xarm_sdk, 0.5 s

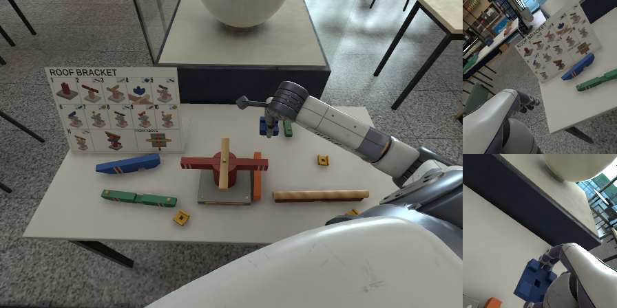R 491 -372 897, 1 -1 -100, 83 -55 1, 53, tips 15 13 124, 23 81 125, 6 81 125, -10 42 56, -22 41 51. L 429 350 1044, 0 0 -100, -94 34 0, 96, tips 15 12 123, 21 -106 124, 4 -106 125, -13 -107 122, -28 -104 102. Base. Camera 114 -34 1436, 51 -27 -82, -47 -88 0
right.set_servo_cartesian([490.7, -372.2, 896.7, 179.5, 0.2, 56.5])
right.set_gripper_position(469)
right.move_thumb(15.5, 13.2, 124.5)
right.move_index(23.5, 81.0, 125.3)
right.move_middle(6.5, 81.3, 124.9)
right.move_ring(-10.3, 41.9, 56.3)
right.move_little(-21.8, 41.3, 51.2)
left.set_servo_cartesian([429.4, 350.3, 1044.3, -179.9, 0.2, -109.7])
left.set_gripper_position(850)
left.move_thumb(15.1, 12.0, 123.1)
left.move_index(21.1, -105.7, 124.2)
left.move_middle(4.0, -106.2, 125.3)
left.move_ring(-12.5, -106.9, 121.5)
left.move_little(-28.2, -104.4, 102.2)
base.move(0.0, 0.0, 0.0)

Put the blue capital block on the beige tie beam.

right.set_servo_cartesian([465.9, -251.6, 931.4, 179.8, 0.2, 59.2])
right.set_gripper_position(340)
right.move_thumb(16.9, 31.3, 122.3)
right.move_index(22.7, 71.4, 124.4)
right.move_middle(6.3, 72.9, 123.3)
right.move_ring(-10.5, 42.1, 56.2)
right.move_little(-21.1, 40.5, 51.7)
left.set_servo_cartesian([429.1, 350.6, 1044.3, -179.9, 0.2, -109.7])
base.move(0.1, 0.2, 0.0)
